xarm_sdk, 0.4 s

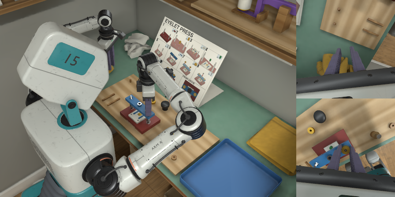R 396 -13 116, 0 0 -100, -62 -79 0, 25. L 453 343 126, 0 0 -100, -87 -50 0, 28. Base. Camera -177 -689 1031, 47 55 -69, 76 -65 -1
right.set_servo_cartesian([396.1, -12.9, 116.2, -179.8, 0.1, -38.1])
right.set_gripper_position(167)
left.set_servo_cartesian([453.5, 342.6, 126.1, -179.9, 0.0, -60.2])
left.set_gripper_position(188)
base.move(0.0, 0.0, 0.0)

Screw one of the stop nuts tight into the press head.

right.set_servo_cartesian([395.5, -13.7, 116.1, -180.2, 0.1, -87.9])
right.set_gripper_position(1)
